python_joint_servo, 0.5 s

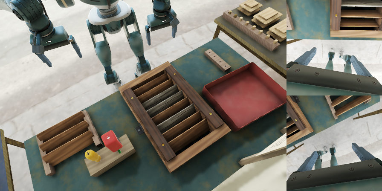R joints 122 39 -108 78 -67 97 -143, 517 -248 278, 0 0 -100, 0 -100 0, 110. L joints 108 37 -97 92 -76 93 -125, 486 169 203, 0 0 -100, 0 -100 0, 110. Torso joints 337. Base. Camera 1045 -60 743, -49 9 -87, 32 94 -8
right.servo_j([2.127, 0.683, -1.893, 1.365, -1.165, 1.701, -2.503])
right.gripper.move(0.110)
left.servo_j([1.879, 0.653, -1.688, 1.612, -1.324, 1.632, -2.188])
left.gripper.move(0.110)
torso.move(0.337)
base.move(0.000, 0.000, 0.000)

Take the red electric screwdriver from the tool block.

right.servo_j([2.124, 0.681, -1.894, 1.359, -1.165, 1.701, -2.508])
left.servo_j([1.877, 0.649, -1.689, 1.605, -1.325, 1.632, -2.191])
base.move(0.016, -0.006, 0.011)
